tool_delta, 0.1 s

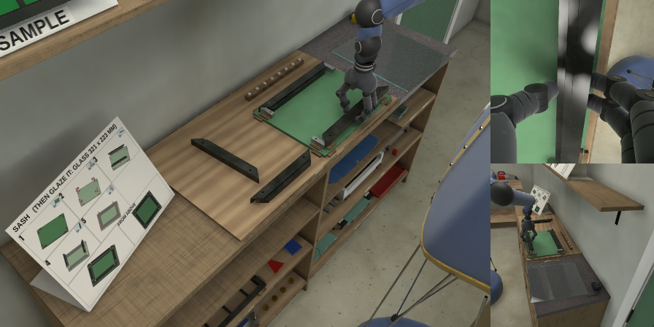R 369 1059 1246, 0 100 0, 74 0 -67, 32, tips 0 -28 176, 15 27 178, -15 27 178. Base. Camera 1124, 0 73 69, 100 0 0

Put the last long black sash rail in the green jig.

R502502500500500500485t500523492i500481494m500481494 B500500500
